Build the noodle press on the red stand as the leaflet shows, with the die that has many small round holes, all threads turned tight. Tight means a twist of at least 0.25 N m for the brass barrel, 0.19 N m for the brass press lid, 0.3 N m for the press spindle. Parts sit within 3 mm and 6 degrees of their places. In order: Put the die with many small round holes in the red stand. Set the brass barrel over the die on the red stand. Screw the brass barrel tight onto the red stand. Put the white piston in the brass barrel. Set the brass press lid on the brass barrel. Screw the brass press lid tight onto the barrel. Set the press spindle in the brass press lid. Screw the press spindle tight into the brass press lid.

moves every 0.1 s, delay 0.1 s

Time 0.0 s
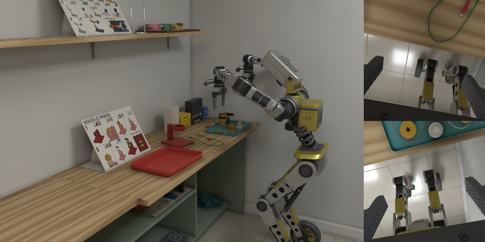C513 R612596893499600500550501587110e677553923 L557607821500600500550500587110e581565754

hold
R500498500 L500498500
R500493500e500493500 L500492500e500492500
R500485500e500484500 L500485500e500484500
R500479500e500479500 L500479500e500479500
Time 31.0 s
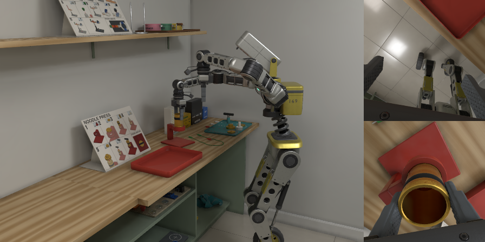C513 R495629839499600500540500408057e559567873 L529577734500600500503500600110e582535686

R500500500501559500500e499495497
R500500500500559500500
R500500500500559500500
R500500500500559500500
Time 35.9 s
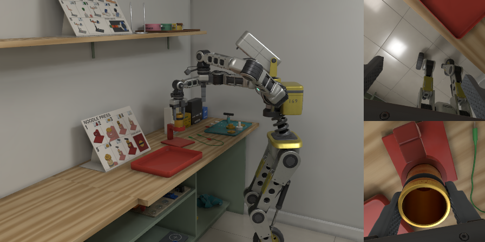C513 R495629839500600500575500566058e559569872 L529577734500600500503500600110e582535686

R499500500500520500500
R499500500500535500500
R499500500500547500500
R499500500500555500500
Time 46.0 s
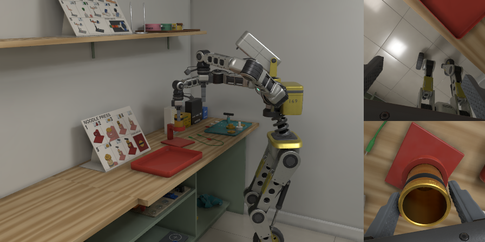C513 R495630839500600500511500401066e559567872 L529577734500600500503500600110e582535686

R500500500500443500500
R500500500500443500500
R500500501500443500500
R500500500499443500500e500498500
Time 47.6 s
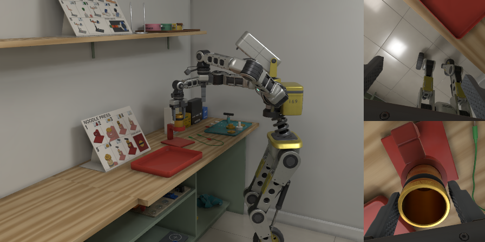C513 R495630839500600500577501563056e559569873 L529577734500600500503500600110e582535686

hold
R500500500500508500500
R500500500500521500500
R500500500500534500500
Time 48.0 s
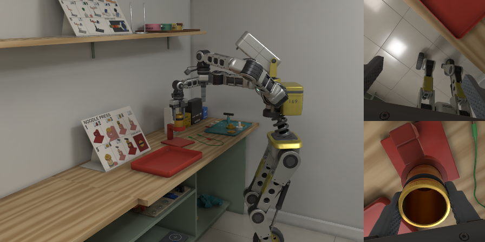C513 R495630839500600500582501557057e559569873 L529577734500600500503500600110e582535686

R500500500500545500500
R500500500500552500500
R500500500500554500500
R500500500500554499500
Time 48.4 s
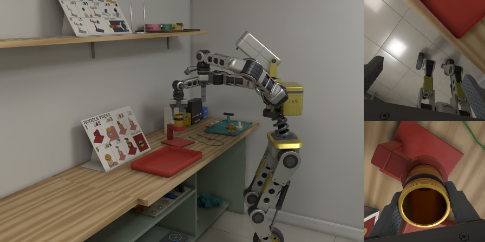C513 R495630839500600500600500492057e559569873 L529577734500600500503500600110e582535686

R500500500500553499500
R500500500500553499500e500494498
R500500500500554499500
R499500500500554499500
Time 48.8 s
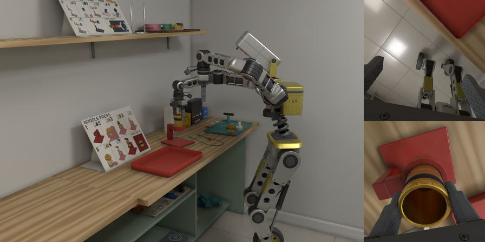C513 R495630839499600500564500423057e559568873 L529577734500600500504500600110e582535686

R499500500500554499500
R499500501500554499500
R499500501500554499500
R499500501500554500500
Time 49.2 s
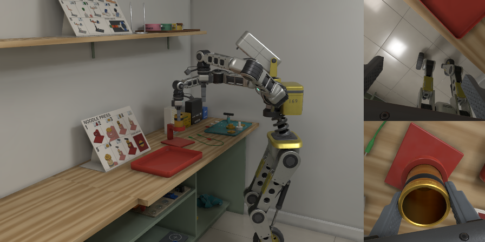C513 R496630839500600500490500401057e559567872 L529577734500600500503500600110e582535686

R499500501500554500500
R499500501500554500500
R499500501500554500500
R499500501500549500500
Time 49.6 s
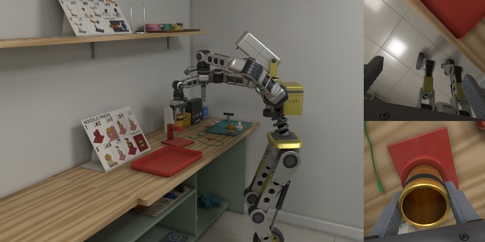C513 R495630839500600500416500446057e559566872 L529577734500600500503500600110e582535686

R499500501500541500500
R499500501500531500500
R500500501500522500500
R500500501500516500500
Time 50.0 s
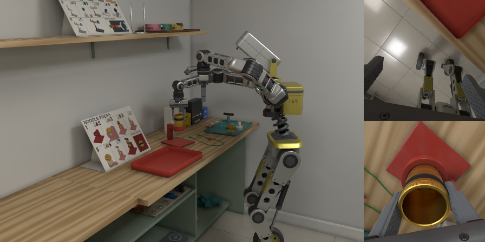C513 R495630839500600500401500489057e559565872 L529577734500600500503500600110e582535686

R500500501500514500500
R500500501500514500500
R500500501500514500500
R500500501500514500500
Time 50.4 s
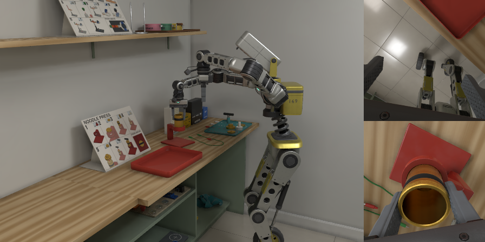C513 R495630839500600500401500511057e559565872 L529577734500600500503500600110e582535686

R500500501500514500500e499496498
R500500501500514500500
R500500501500514500500
R500500501500514500500
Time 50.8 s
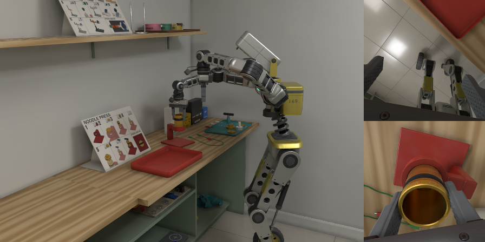C513 R495630839500600500405500531057e559564871 L529577734500600500503500600110e582535686

R500500501500515500500
R500500500500498500500
hold
hold
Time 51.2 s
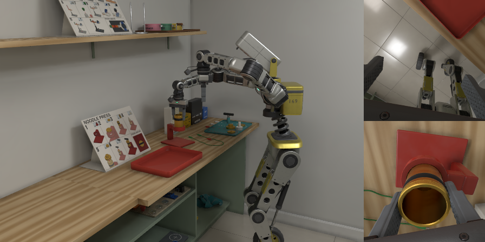C513 R495630839500600500407500536057e559564871 L529577734500600500503500600110e582535686

hold
hold
R500500500500499500517
hold
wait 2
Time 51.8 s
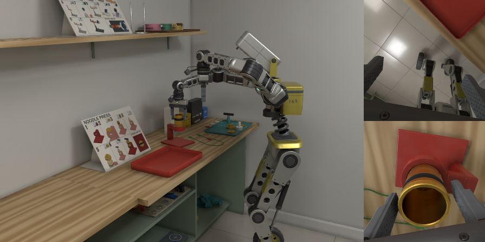C513 R495630839500600500407500536074e559564871 L529577734500600500503500600110e582535686

R500498500
R500490500
R500479500
R501466500
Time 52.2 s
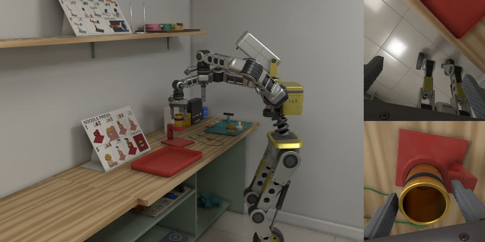C513 R495629839500600500406500535074e559563871 L529577734500600500503500600110e582535686

R502460504500499500497
R508468520500496500500
R516483538500494499496
R521498551500492499500
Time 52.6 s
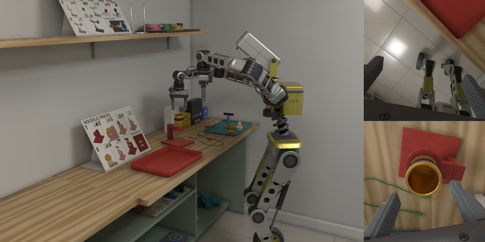C513 R497614842499600500405499533071e562556874 L529577734500600500503500600110e582535686

R524508556500491500496
R526513557500491500500
R529513557500491500497
R533513554500491500500
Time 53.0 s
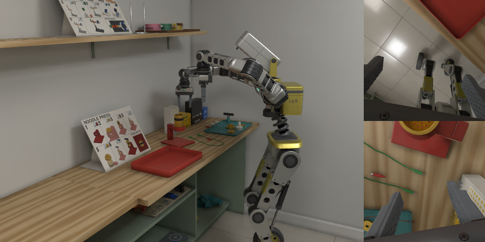C513 R508617869499600500402500519060e577558897 L529577734500600500503500600110e582535686

R538514550500491499496
R544515544500491499500e546509531
R549516538500492500500e549510528
R553516531500493500500
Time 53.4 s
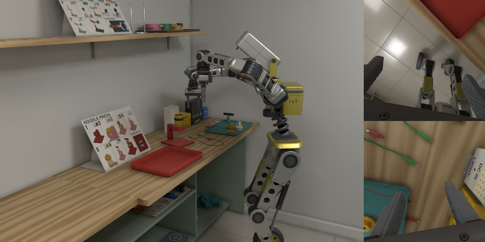C513 R522622888500600500400500507056e591562908 L529577734500600500503500600110e582535686

R557517526500494499495
R559517522500494499500
R560516519500494499500
R560516517500494500500
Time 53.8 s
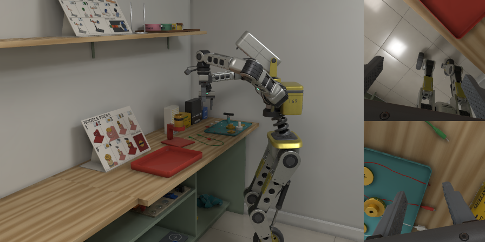C513 R546629900500600499400500497051e616570918 L529577734500600500503500600110e582535686

R560516517500495500495
R561517517500495499500e564529488
R561516517500494499500e562530480
R560516516500494499500
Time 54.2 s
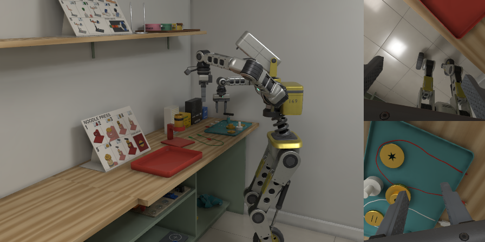C513 R572636908499600500401499488046e644582917 L529577734500600500503500600110e582535686

R558516515500495499496
R550516514500496499500e546509472
R538516511500497500500e533507476
R522518506500498500500e517503486
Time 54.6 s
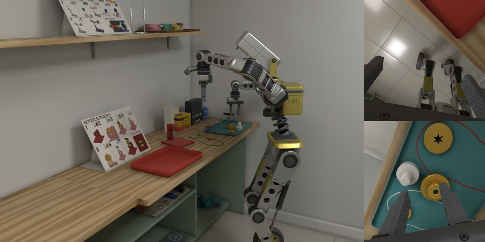C513 R596643915500600500402500480042e668590905 L529577734500600500503500600110e582535686

R509517503e505502495
R502511501
hold
hold
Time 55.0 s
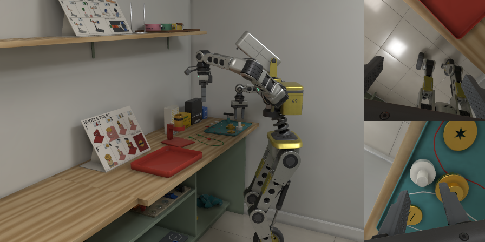C513 R602650917500600500402500479042e673591901 L529577734500600500503500600110e582535686

hold
R500505497
R501510494
R502513495
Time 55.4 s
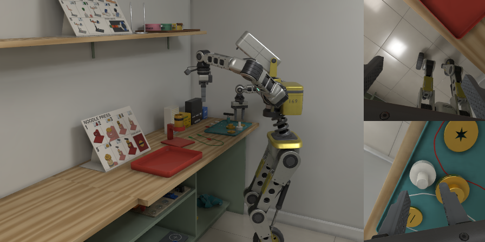C513 R602651916500600500402500479042e673591901 L529577734500600500503500600110e582535686

R501513498
R501511499
R500508500
R500505500
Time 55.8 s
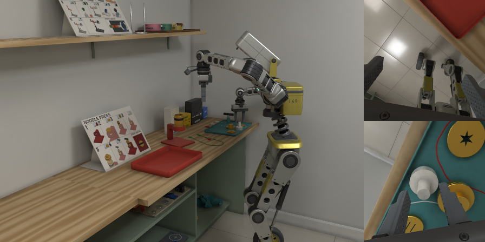C513 R603656915500600500402500479042e673591901 L529577734500600500503500600110e582535686

hold
hold
hold
R500500500500500500466
hold
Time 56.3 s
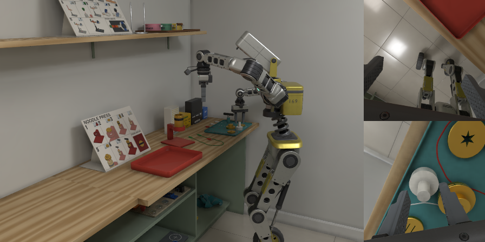C513 R603657915500600500402500479042e673591901 L529577734500600500503500600110e582535686

hold
hold
R500494500e500502499
R500485500e500501499
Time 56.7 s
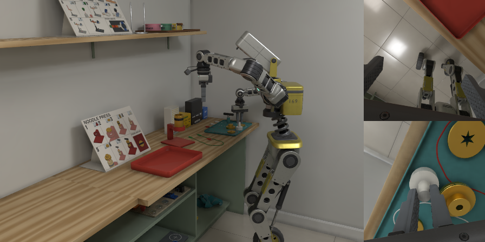C513 R603657915500600500402500479017e673591901 L529577734500600500503500600110e582535686

R500473500e501498499
R500462500e501496500
R497455499500499500500
R491453497500497499500e491482512
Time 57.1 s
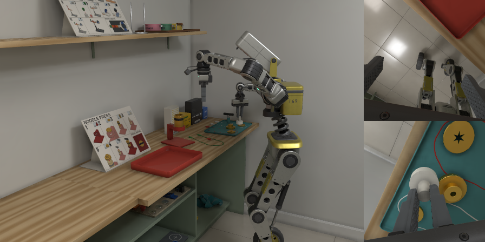C513 R603644915499600500402499479017e674591901 L529577734500600500503500600110e582535686

R478458494500492499500
R461466489500486500500
R448473486500483500500
R442478485500481500500
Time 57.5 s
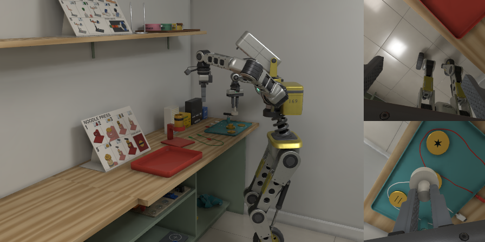C513 R591627911500600500407500464017e664584908 L529577734500600500503500600110e582535686

R441480484500480500500
R441481484500480501500
R441481484500480501500
R441481484500480500500
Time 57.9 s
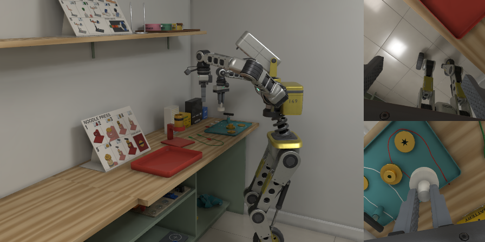C513 R565618904500600500421500439017e638576918 L529577734500600500503500600110e582535686

R441481483500479500500e439481497
R441481483500479501500e442479491
R442481481500479501500e442478485
R444481476500477501500
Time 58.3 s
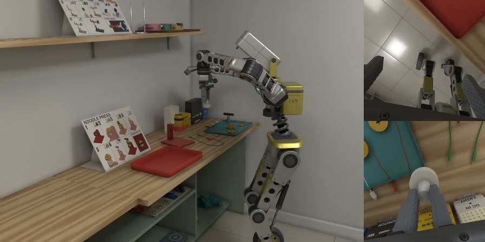C513 R540610896501600500444500417017e611568917 L529577734500600500503500600110e582534686

R446483470500474501500
R450486464500472501500
R455488457500470501500
R461490451500468501500
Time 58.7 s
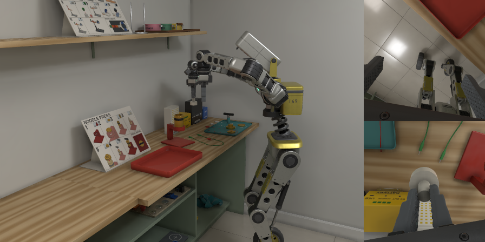C513 R518603882500600500480500402017e587561906 L529577734500600500503500600110e582535686

R466492447500466500500
R471494444500466500500
R474496443500467500500
R476496445500468501500
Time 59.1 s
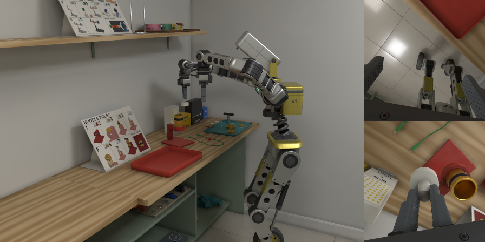C513 R504600858501600500529500404017e570558889 L529577734500600500503500600110e582535686

R480500453499472501500
R485507464499479500500
R490513478500487500500
R495517490500494501500
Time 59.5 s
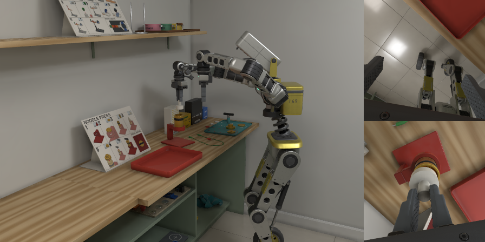C513 R497601840501600500562500422017e560558872 L529577734500600500503500600110e582535686

R499514498
R500507501
hold
hold
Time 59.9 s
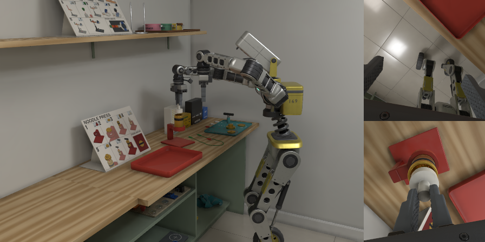C513 R496606838500600500564500424017e559561871 L529577734500600500503500600110e582535686

hold
R500501501
R499503501
R499505501
R500506501
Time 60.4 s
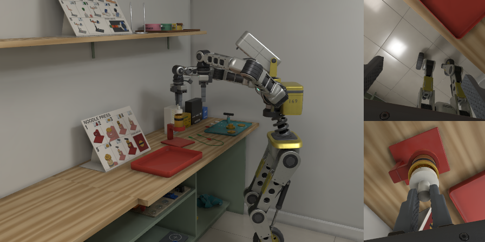C513 R496607839500600500564500423017e559561871 L529577734500600500503500600110e582535686

R500506500
R500506500
R500506500
R500506500
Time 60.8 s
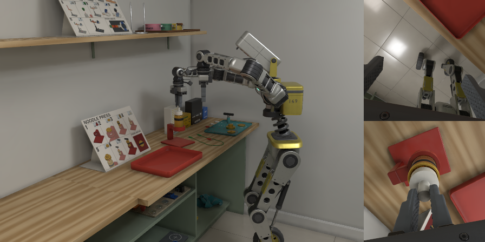C513 R496610839500600500564500424017e559562871 L529577734500600500503500600110e582535686

hold
hold
hold
R500508500
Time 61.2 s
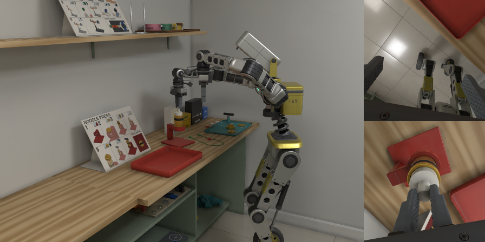C513 R496611839500600500564500423017e559563872 L529577734500600500503500600110e582535686

R500517500
R500525501
R500528501e499509502
R500527500
